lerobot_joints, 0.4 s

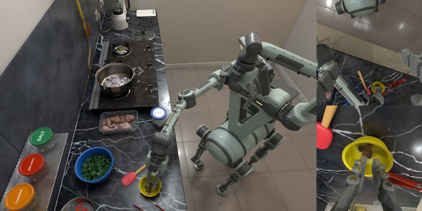R joints 93 -1 -63 33 66 -83 0, 805 10 898, 36 17 -92, -51 86 -4, 13. L joints 161 12 -119 72 -24 107 -129, 406 27 1208, 0 0 -100, 0 100 0, 116. Torso joints 252. Camera 979 292 1786, -40 -53 -74, -80 61 0
{"right_j1.pos": 92.6, "right_j2.pos": -1.3, "right_j3.pos": -63.4, "right_j4.pos": 32.9, "right_j5.pos": 66.1, "right_j6.pos": -82.8, "right_j7.pos": 0.2, "right_grip.pos": 12, "left_j1.pos": 160.8, "left_j2.pos": 12.0, "left_j3.pos": -119.3, "left_j4.pos": 71.8, "left_j5.pos": -23.6, "left_j6.pos": 107.3, "left_j7.pos": -128.7, "left_grip.pos": 100, "t1.pos": 251.8}

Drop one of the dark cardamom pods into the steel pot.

{"right_j1.pos": 91.0, "right_j2.pos": -2.6, "right_j3.pos": -63.3, "right_j4.pos": 30.2, "right_j5.pos": 65.7, "right_j6.pos": -81.8, "right_j7.pos": -0.4, "right_grip.pos": 12, "left_j1.pos": 160.8, "left_j2.pos": 12.1, "left_j3.pos": -119.3, "left_j4.pos": 71.9, "left_j5.pos": -23.6, "left_j6.pos": 107.3, "left_j7.pos": -128.7, "left_grip.pos": 100, "t1.pos": 251.9}
